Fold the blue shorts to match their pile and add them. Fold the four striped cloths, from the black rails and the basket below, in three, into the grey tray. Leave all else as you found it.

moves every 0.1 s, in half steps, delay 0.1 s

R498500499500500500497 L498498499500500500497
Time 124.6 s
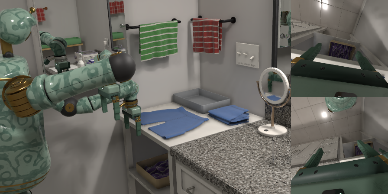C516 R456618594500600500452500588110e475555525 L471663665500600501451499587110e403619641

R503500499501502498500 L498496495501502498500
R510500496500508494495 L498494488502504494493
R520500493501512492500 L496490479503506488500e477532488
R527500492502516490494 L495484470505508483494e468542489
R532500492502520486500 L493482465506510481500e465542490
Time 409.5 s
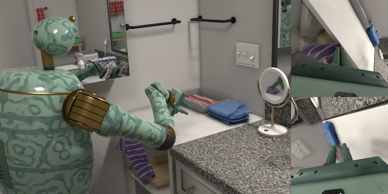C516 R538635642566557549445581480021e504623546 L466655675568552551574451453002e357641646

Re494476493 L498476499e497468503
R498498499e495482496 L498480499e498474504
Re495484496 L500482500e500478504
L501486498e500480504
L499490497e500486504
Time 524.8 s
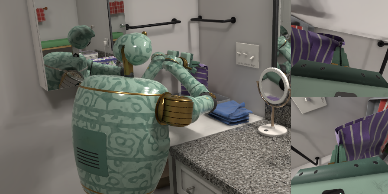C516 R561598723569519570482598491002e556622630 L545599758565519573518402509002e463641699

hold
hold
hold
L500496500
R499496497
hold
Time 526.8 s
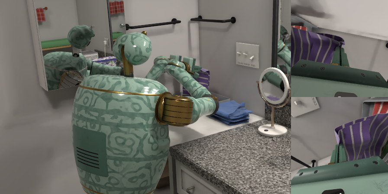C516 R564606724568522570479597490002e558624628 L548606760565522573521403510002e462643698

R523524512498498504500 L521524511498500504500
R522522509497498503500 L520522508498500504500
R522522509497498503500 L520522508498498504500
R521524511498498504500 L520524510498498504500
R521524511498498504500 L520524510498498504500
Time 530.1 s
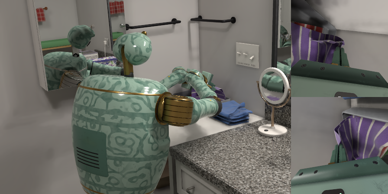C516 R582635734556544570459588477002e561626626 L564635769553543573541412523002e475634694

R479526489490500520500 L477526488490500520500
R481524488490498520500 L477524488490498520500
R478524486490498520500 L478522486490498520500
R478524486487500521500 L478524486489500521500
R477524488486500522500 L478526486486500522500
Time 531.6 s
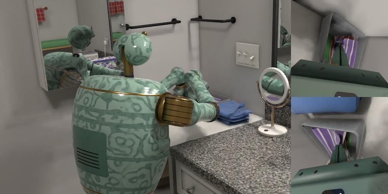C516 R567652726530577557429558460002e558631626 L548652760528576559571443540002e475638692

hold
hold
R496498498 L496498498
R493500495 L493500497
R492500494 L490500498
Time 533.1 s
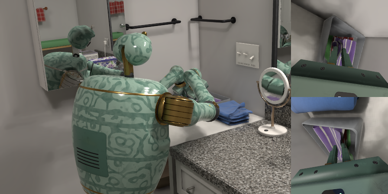C516 R565650725530577556428557460014e558631626 L547650759528576559571443540014e475638692

R490480494 L489480495
R492484494 L491484496
R495488496 L495488496
R497490497502500496500 L495488496503500497500
R495486496503500493504 L495484496505500493504
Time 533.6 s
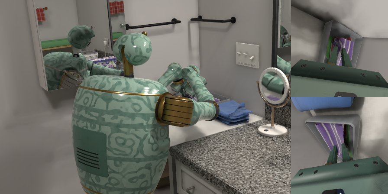C516 R563646724530577556428557460014e558630627 L544646758528576559571443540014e475639692

R496480494505500487500 L493480495505498489500
R497474492509498484503 L492474494506498485503
R495472491511498485500 L492472494509498484500
R494472493509500484500 L492472494509498484500
R496478494507500488500 L493476495508500486500
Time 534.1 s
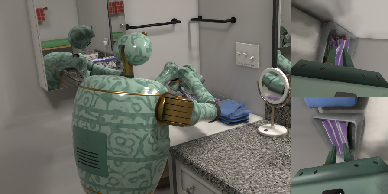C516 R562640723538569561436567463021e559631625 L543640757535569564564433537021e471643691

R495484496506498492500 L495484496506500492500
R499492497
R499496497501500498500 L499498497501500498500
hold
hold
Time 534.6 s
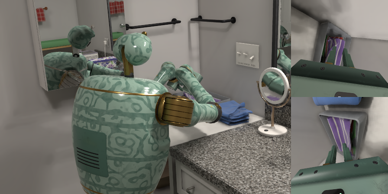C516 R562637722542564564441573466021e560632624 L542637756540563567559427534021e469646691

L500498500
hold
R501498498 L504498502499500502500
R504496495 L511496505
R508496490 L521494507497502503496
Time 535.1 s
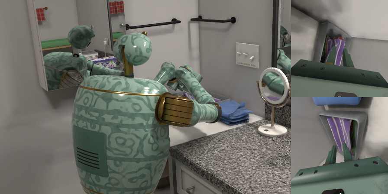C516 R562637722542564564441573466021e560632624 L542637757539563566559427535021e470646691

R510496487 L528494510496504505500
R510494487 L533496514496504505497
R512496488 L534498516496504505500
R509496489 L534504516495504507500
R507496488 L533512514495502507500
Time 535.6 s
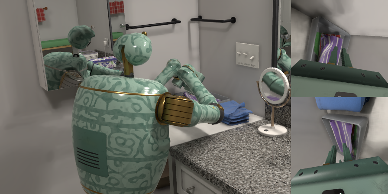C516 R564636719542564564441573466021e562633622 L550636760538568563563431536014e475636693

R506496490 L527518513495502507500
R505496493 L522524514495502507500
R504498495 L519526512496500505500
R502498494 L514522508497500503500
L509518504
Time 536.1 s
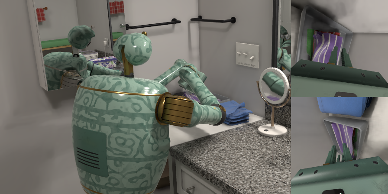C516 R566635717542564564441573466021e564634621 L557642765534573559568437538014e481623693

L502514501499502502500
L497518501
L496520498
L493520497
L490514498
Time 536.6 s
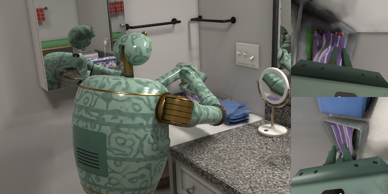C516 R566635716542564564441573465021e564634621 L558648765534574558569439538014e481622693

L488508497
L483502495
L475502492
L470500490
L470500490
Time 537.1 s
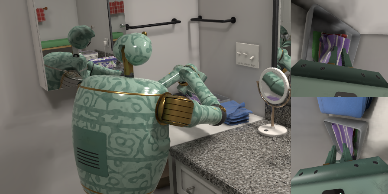C516 R566635716542564564441573465021e564634621 L554650764534574558569439538014e478630693

L470500490500498500500
L472498488
L473496491
L479490493
L483482495
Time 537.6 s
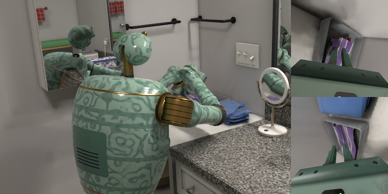C516 R566635716542564564441573465021e564634621 L546650761534574558569438539014e472640693

L485476494501500498500
L488474493504500495500
L490474494505500493500
L492474492505498493500
L495474491505498493500
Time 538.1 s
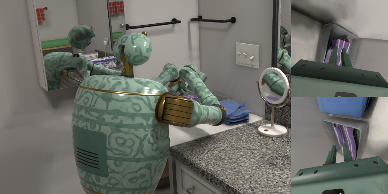C516 R566635716542564564441573465021e564634621 L543644760536572560567435537014e470642693

L498474490506500492500
L498474490506500492500
L498474490505498493500
L499478491505498493500
L501482492502500494500
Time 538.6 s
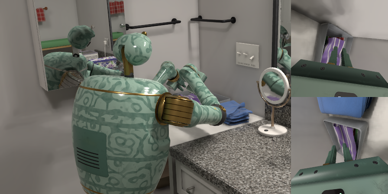C516 R566635716542564564441573465021e564634621 L542637757540566564562429534014e470645692

L500488494502500496500
hold
hold
hold
L500502500498500504500
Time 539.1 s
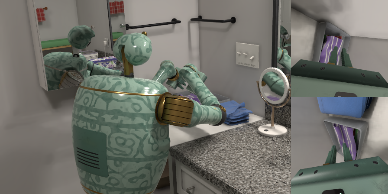C516 R566635716542564564441573466021e564634621 L542635756542564565559427533014e470645692

L500504504494502508500
L503506508493502512500
L502510510491500516500
L502512512490500518500
L500512511488500519500
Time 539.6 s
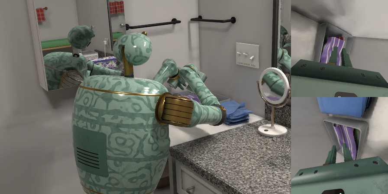C516 R566635716542564564441573466021e564634621 L543637758537570561566434537014e472640693

L500512511489502517500
L502510510490502518500
L501508507492500514500
L500504504494500508500
L499506502
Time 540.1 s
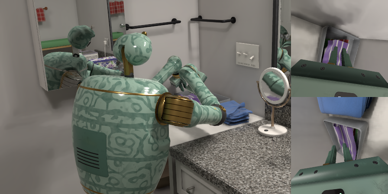C516 R566635716542564564441573466021e564634621 L543640761524581553575450542014e477629694

L500508500
L498512499
L498516499
L498518499500500500500
L498520499
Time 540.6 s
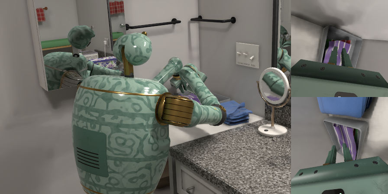C516 R566635716542564564441573465021e564634621 L543644762523582552576451543014e477630694

L498522499
L500522500
L501518498
L499516497
L498514499
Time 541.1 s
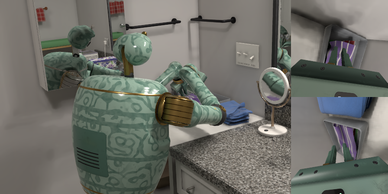C516 R566635716542564564441573465021e564634621 L543650762523582552576451543014e476633694

L498510499
L500504500
hold
hold
hold
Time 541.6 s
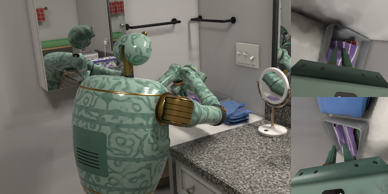C516 R566635716542564564441573466021e564634621 L543652762523582552576451543014e475634694

L501492498
L501482498
L499474497
L498468499
L500466500
L500464500503500499500
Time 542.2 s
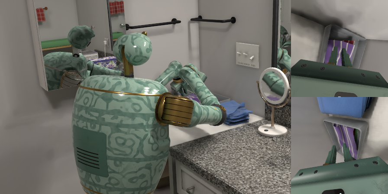C516 R566635716542564564441573466021e564634621 L543647762523582552576451543014e476632694

L502462496507500488500
L501462492513498479500
L498468484514498478500
L498470480513498479500
L499476482511498483500
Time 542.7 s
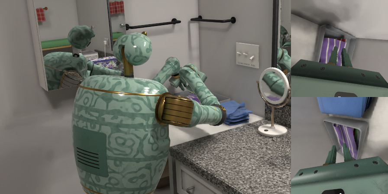C516 R566635716542564564441573465021e564634621 L544638760533574558569439539014e474636694

L499484487507500488500
L499492493
L499496497501500498500
hold
hold
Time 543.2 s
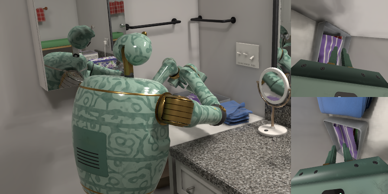C516 R566635716542564564441573465021e564634621 L544634757539567563563431535014e472641692

hold
B494501498
B483502494
B472503489
R496492494 B461505485
B452506482
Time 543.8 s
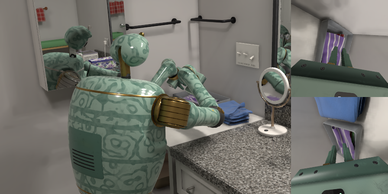C516 R564635710543564563440573466021e560634614 L542634751540567562564431534014e469641687

B445507479
B440509477
B437509476
B436509476
B439508477
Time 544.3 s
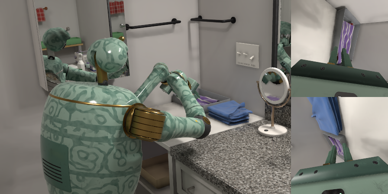C516 R551635680548564560438573471021e539634585 L532634723545567559566431529014e455641665

B443507478
B450507481
L500500500 B459506484
B468504488
B480502493
